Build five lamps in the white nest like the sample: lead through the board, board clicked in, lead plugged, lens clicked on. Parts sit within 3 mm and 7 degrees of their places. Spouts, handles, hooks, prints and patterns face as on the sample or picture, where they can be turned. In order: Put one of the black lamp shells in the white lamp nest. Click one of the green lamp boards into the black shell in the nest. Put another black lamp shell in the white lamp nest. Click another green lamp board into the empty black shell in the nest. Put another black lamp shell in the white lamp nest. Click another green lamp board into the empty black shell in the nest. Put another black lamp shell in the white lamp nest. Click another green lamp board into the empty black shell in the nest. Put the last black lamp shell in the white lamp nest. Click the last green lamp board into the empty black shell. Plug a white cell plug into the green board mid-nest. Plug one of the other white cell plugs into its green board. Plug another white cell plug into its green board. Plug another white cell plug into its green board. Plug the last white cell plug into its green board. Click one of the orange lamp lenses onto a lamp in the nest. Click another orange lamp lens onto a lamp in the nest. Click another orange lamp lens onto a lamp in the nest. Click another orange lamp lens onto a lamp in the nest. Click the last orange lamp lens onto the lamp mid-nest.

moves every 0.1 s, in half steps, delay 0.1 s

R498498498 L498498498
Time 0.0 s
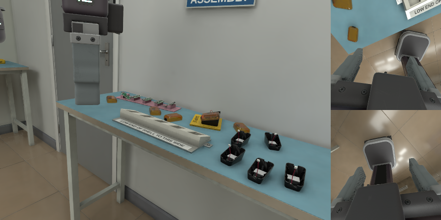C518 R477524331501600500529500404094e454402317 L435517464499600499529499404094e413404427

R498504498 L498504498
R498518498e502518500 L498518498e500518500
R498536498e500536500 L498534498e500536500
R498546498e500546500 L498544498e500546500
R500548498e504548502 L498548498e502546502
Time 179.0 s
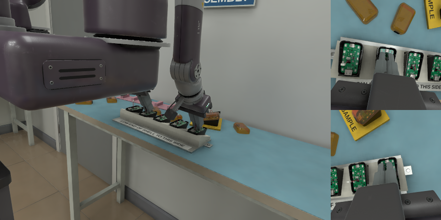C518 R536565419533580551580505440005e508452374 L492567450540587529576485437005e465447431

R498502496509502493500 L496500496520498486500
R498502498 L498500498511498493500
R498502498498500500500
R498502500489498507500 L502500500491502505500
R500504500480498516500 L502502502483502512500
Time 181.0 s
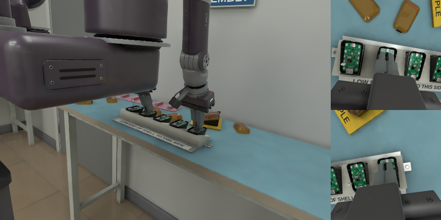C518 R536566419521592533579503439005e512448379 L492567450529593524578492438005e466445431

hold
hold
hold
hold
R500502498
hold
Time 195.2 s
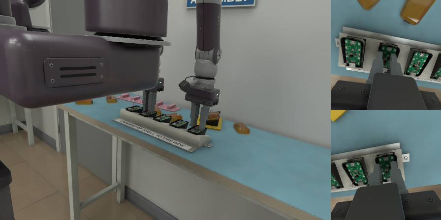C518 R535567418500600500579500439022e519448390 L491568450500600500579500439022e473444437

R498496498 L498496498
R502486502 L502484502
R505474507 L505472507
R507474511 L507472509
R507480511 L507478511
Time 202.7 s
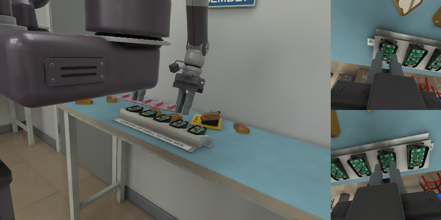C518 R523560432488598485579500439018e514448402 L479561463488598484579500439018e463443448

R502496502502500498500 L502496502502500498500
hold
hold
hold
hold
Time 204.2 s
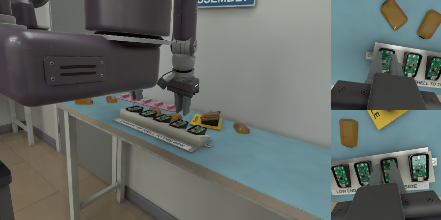C518 R523560432512594532580510441018e508440392 L479560463523594523578496438018e459437443

R498500496541502474500 L496500496535500470500
R498502496535504470500 L498502498537498472500
R498502496530506465500 L498502498539498474500
R498500496526508461500 L496500498541496474500
R498500496526510459500 L496500496541496474500
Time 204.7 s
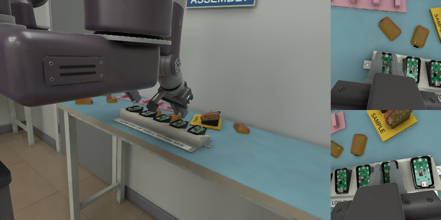C518 R522560431532573561581512443018e502450392 L478561463545573551577496437018e462451443

R498500496528508459500 L496500496541496474500
R498498496530506463500 L496500496539498474500
R498498496532504467500 L496500496537500472500
R496498496533502471500 L497500494535500474500
R496498496526500479500 L498498496526500479500e464550456
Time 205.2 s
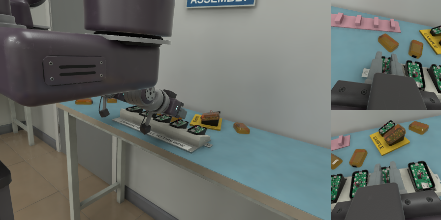C518 R521561430556540573579500439018e488470395 L477561462557539572578500438018e467477437

R496498496518500486500 L498498496518500486500
R498498496509500493500
hold
hold
hold
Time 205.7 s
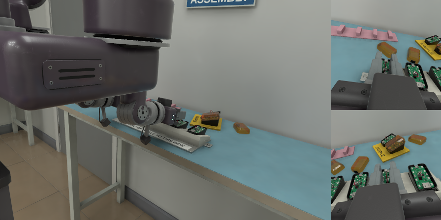C518 R521561429560523577579499439018e485480394 L477561462561522576578500438018e462485431

hold
R496500498 L500500496
R494504499 L502502496
R494504499
hold
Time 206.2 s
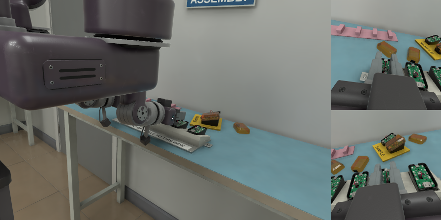C518 R520561430560523577579500439018e484481394 L477562462561522576578500438018e463485431

L500498498
R500498498500500500482 L500498498500500500482
hold
hold
hold
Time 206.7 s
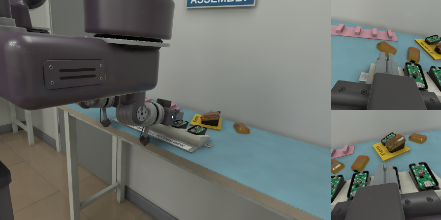C518 R520561430560523577579500438005e484481394 L477562462561523576578500438005e463485431

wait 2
R498500498491500507500 L500498498491500507500
R498500498480500516500 L500500498482500514500
R500500498471500523500 L500500498474500521500
R500502496467500529500 L500500500467500525500
R500502496468496535500 L498500498465502526500
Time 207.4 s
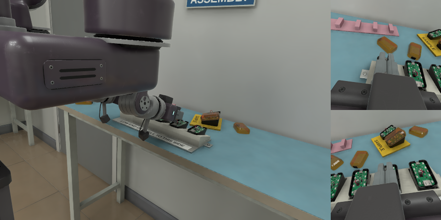C518 R520562430556541572579500439005e488468395 L478562461557540572578500438005e463472433

R498502496472492539500 L498502498463502526500
R498502496474492541500 L498502498461502524500
R498502498476492540500 L498502496459504522500
R498502498472492539500 L498504496461504524500
R498504498468492535500 L498504498463502526500
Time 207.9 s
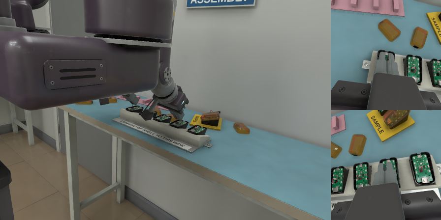C518 R520563429534571562581511442005e500453392 L477563461547570553577496437005e459455438

R500504496463496528500 L498504498465502528500
R500504498459498524500 L498504498465500530500
R500504498456500519500 L498506498466500533500
R500506498454500517500e515488534 L498506498466500533500e504488502
R498506500454500517500e509496525 L498506496469500531500e513492513
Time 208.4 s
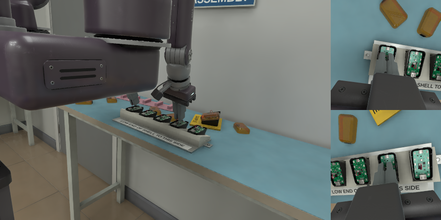C518 R521564428512594533580511441005e508443392 L477565461526593527578496438005e457442441

R496506498458500516500e512512535 L498506498471500529500e511498513
R496504498467500513500 L498506496475500524500
R498502498477500510500 L498502498484500516500
R498500498487500505500
L500498498498500502500
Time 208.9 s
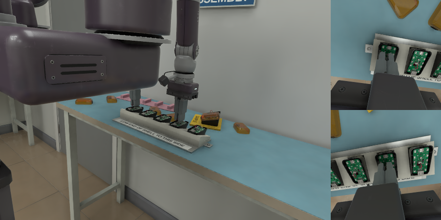C518 R521566428500600500579500439005e511445400 L477566461503600504578499438005e460442443

hold
hold
R498502498 L498502498
R498504498 L498506498
R498504498 L498506498
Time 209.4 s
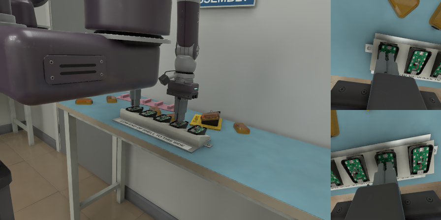C518 R520566428499600498579500439005e511446401 L477567461503600502578499438005e460443444

R498504498 L500506498
R498502500498500502500 L500502498498500502500
R500500500493500505500 L500500498493500505500
R500500500489500509500 L500500498491500507500
R500500498487500511500 L498500498489500509500
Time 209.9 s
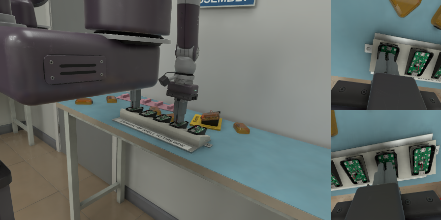C518 R520567428498600496579499439005e511447401 L477568460501600500578499438005e461444444

R500498500487500511500 L500500500489500509500
R500498500487500511500 L498500498489500511500
R498500498487500511500 L500498498489500509500
R498498498489500511500 L498500496489500509500
R498498498491500509500 L498500496491500507500
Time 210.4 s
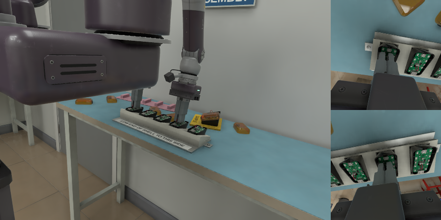C518 R520567429488598484579500439005e514452404 L477568461492599490578500438005e462447446

R498498498493500505500 L498500498493500505500
R498498498496500504500
R498498498
hold
hold
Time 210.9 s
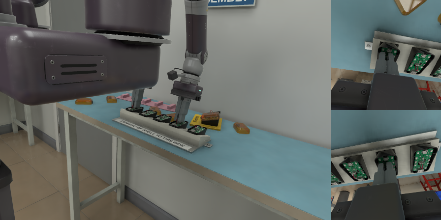C518 R520567429483596478579500439005e516454405 L477568461488598485578500438005e463449448

R498500498 L498500498
R498502498 L498502498
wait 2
R498502496500500500510 L498502498500500500510
R498500496500500500504 L498502498500500500505
R498500498
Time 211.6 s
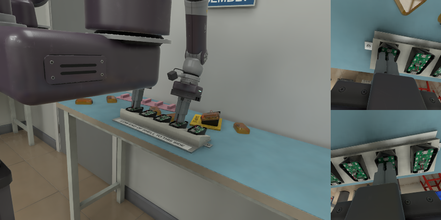C518 R520567428483596478579500439013e516454405 L477568461489598485578500438012e463449448

L496502498
hold
hold
R500498500504500496500 L498498496502500498500
R500492500509500493500 L496494496504500496500
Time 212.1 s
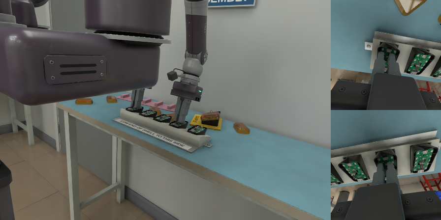C518 R520567428483596478579500439008e515454405 L477568461489598486578500438010e463448447

R500488500518500486500 L498490498509500491500
R500488500524500480500 L498488498518500486500
R502490500526500481500 L498488498520500486500
R502492498522500484500 L500492498515500490500
R500494500513500489500 L500496498509500493500
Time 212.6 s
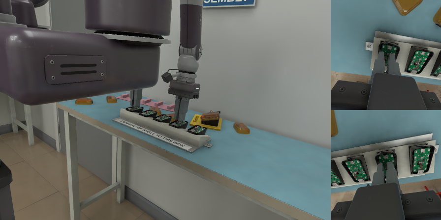C518 R520565429496600494579500439008e512447401 L477567460497600496578500438010e461444445

hold
L500498500
hold
hold
R500500498 L500500498
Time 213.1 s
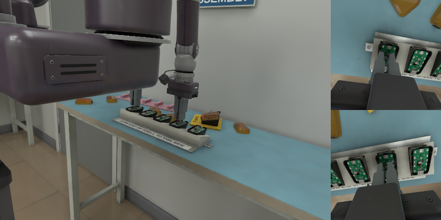C518 R521565429500600500579500439008e510445400 L477566460500600500578500438010e460443444

R500502498 L500500500
hold
L498500500
R498498498500500500492 L498500498500498500490
hold
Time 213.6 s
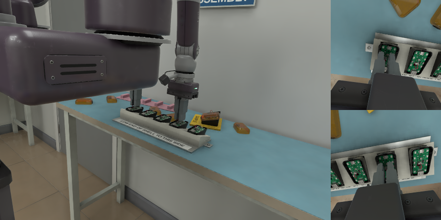C518 R521565429500600500579500439007e511445400 L477567461500600500578500438010e460443444

L500498498500500500500
hold
R500500498
R498504498 L498504498
R498510498 L498510498
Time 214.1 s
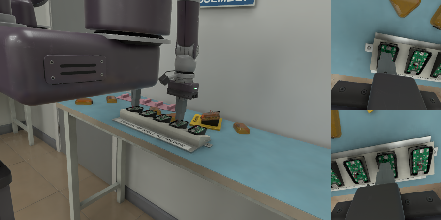C518 R521566429500600500579500439000e510445400 L477567461500600500579500438000e460443444

R498514498 L498514498
R500516498 L500516500
R500520498 L500522500
R500524498 L500524500
hold
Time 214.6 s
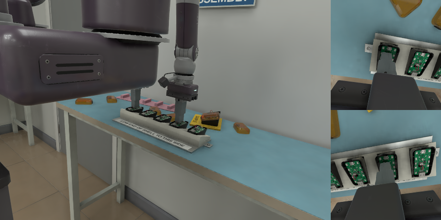C518 R520567429500600501579500439000e511447401 L477568461500600500579500438000e461445445

L500526500
R500522498
hold
L500524500
R500516498 L500518500
R500510498 L500510500
R500504498 L500506500
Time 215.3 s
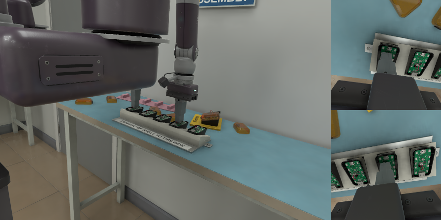C518 R520567429500600500579500439000e511447401 L477568461500600500579500438000e461445444

R500500498 L500500500
hold
R500500498500500500522 L500500500500500500522
R500500498
hold
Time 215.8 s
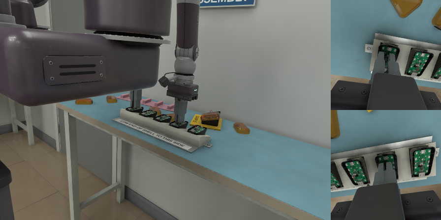C518 R521567429500600500579500439018e511447401 L477568461500600499579500438021e461444444

hold
R498496500 L498496498
R502484502 L502484500
R505472507 L506472505
R509474509 L507472509
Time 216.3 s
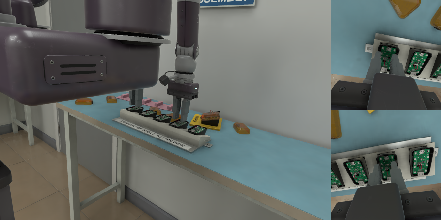C518 R521565430500600500579500439022e511446401 L477566461500600500579500438022e460443444

R509480509 L507480511
R505488507 L505488507
hold
hold
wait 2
L500500498
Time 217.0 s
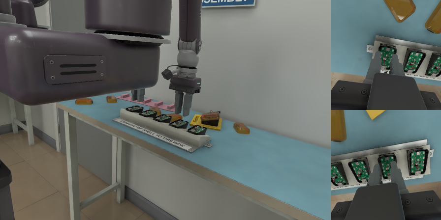C518 R522561431500600500579500439022e511443400 L479562463500600500579500438022e460440444

hold
L500500498
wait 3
L498484500502502500500
L493468505502508500540
L480466522500526500540
L468476541500546500525
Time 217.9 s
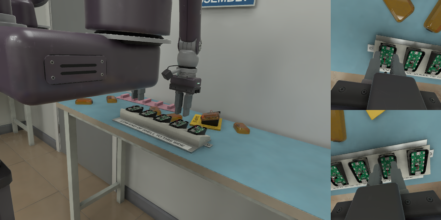C518 R523561431500600500579500439022e511443400 L478559464500600500577500436040e459438443

L458490552500558500500
R500500502500502500540 L458498558500562500500
R499498506500502500540 L456502558502564500500
R499498512500502500531 L456504556502562502500
R496498524502506498500 L456504556502562502500
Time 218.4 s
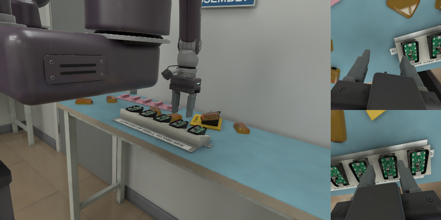C518 R522562432500600500579500438061e511443400 L469557477501600499537499407065e450437450

R492496535502510500500 L456504554502562502500
R491496549500512500500 L458504556502562500500
R492496559500514500500 L458504556502562500500
R491496565500514500500 L458504556502562500500
R489494565500516500500 L456502556502564502500
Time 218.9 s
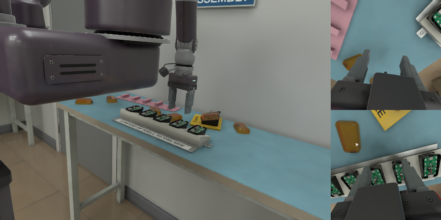C518 R521561443500600500573500432065e509447404 L457558492501600499481499402065e442442458

R490494561502516500500 L458502554502562502500
R492494557502514500500 L458502554502562500500
R493496552502512500500 L458502554502562500500
R493498544502510500500 L458504552502562500500
R494498534502508500500 L463502548502556502500
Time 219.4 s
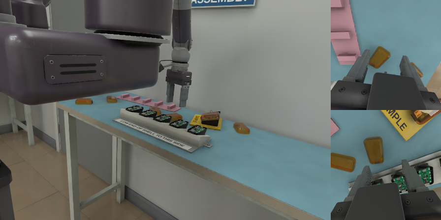C518 R518560460500600500563500422065e506455410 L446560507501600499430500429065e434448466

R496496524500506500500 L468500541502548502500
R498496516500504500500 L477500530502536500500
R499498510 L486500519502524500500
L493498505
R500498500 L498496500
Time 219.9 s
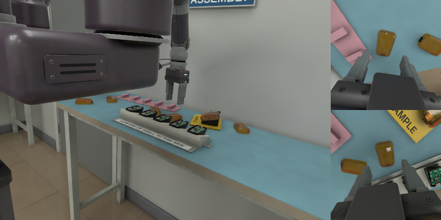C518 R517560466500600499559500419065e505459413 L438561517500600499408500461065e429453470

hold
L500498498
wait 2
R500498496
L502496496
R502498496
L500496498
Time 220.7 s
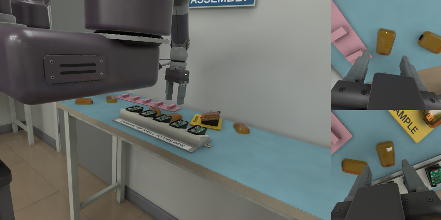C518 R517560467500600500559500419065e505460413 L438561518500600500408500462065e429453470

hold
hold
R498518496
R497540494
R497562494500502500500
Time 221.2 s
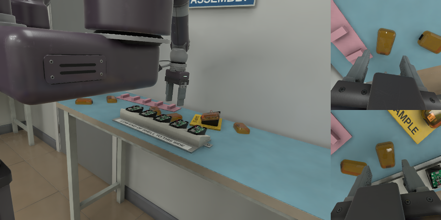C518 R517563466500600500559500419065e505461413 L438561518500600500408500462065e429453470

R499570494
R498558496
R500536496
R500514498
hold
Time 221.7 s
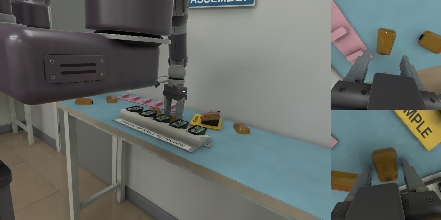C518 R517577466500600499558499419065e506473415 L438561518500600500408500462065e429453470

hold
R500498496502500500478
hold
hold
R500498498500500500495
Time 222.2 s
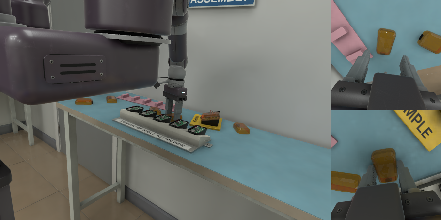C518 R517577466500600500558500419046e506473415 L438561518500600500408500462065e429453470

hold
hold
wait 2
R500482498
R500462496
R500430496
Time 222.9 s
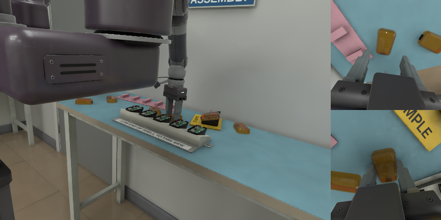C518 R517575466500600501558500419044e506470414 L438561518500600499408500462065e429453470

R503412486500496500500
R513420453498488500500
R524444420498480500500
R531472401498476500500
R531490395498474500500
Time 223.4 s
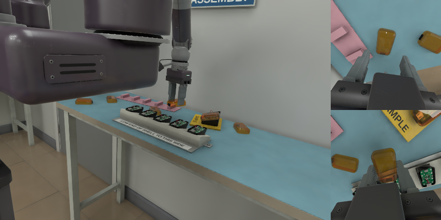C518 R519558458500600501565500424044e507452409 L438561518500600499408500462065e429453470

R528498408498476500500
R522500426498480500500
R516500447498486500500 L500498498
R510498467500492500500
R504498482
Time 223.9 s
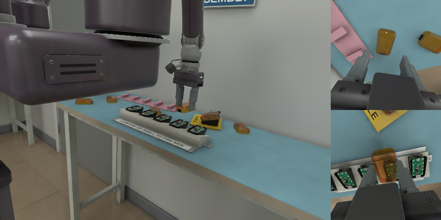C518 R526557437500600501578500438044e512442400 L438561518500600499408500462065e429453470

hold
R500500496
hold
hold
hold
R493500489
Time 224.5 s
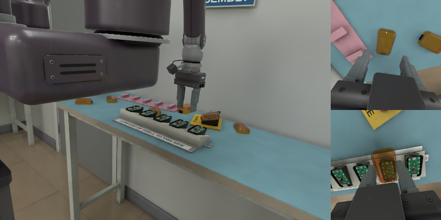C518 R526557435500600501579500439044e512441399 L438561518500600500408500462065e429453470

R486504478
R475508465
R470512461
R475520467
R486526478498498502500
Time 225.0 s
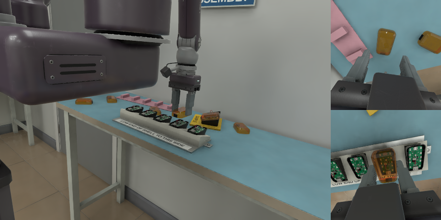C518 R521560428501600501579500439044e510440398 L438561518500600500408500462065e429453470

R495526489
R498520496500500500500
R500514498
R500510496
R500506496
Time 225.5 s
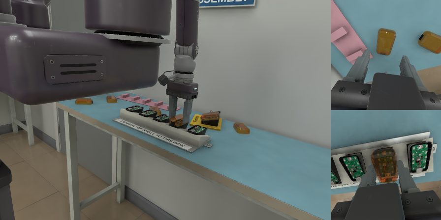C518 R520566427500600500580500439046e510445400 L438561518500600500408500462065e429453470

hold
hold
R500502496500500500511
hold
R500500498
hold
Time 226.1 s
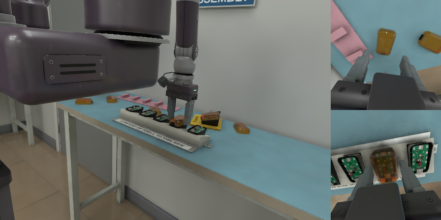C518 R520566427500600500580500439057e510445400 L438561518500600499408500462065e429453470

R500490498 L500504496500502500500
R502480498 L502516496
R502476500500502500500 L502534496
R502478500 L505552494
R502484500500502500460 L505560494
